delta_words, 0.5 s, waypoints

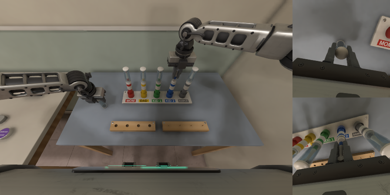R 154 349 390, 0 100 0, 100 0 -1, 12. L -263 469 313, 0 98 22, 100 0 0, 28. Base. Head 0 54. Camera 536, 0 81 58, 100 0 0

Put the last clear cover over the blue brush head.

R down 31 tipaway 0 close 6 L tipaway 0 close 6 B500500500
